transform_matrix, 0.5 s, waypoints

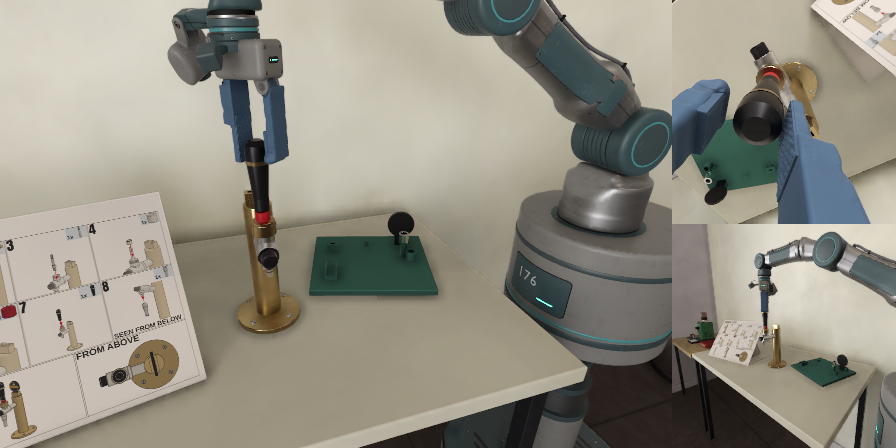R 738 -55 342, 1 1 -100, 62 -78 0, 42. Base. Camera 823 519 497, -32 -84 -43, -93 36 -2
matrix: 0.785 0.620 0.007 0.738 0.620 -0.785 0.006 -0.055 0.009 0.000 -1.000 0.342; gripper: 0.042
base: 0.000 0.000 0.000

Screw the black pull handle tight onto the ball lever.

matrix: -0.261 0.965 0.006 0.746 0.965 0.261 0.010 -0.036 0.008 0.008 -1.000 0.342
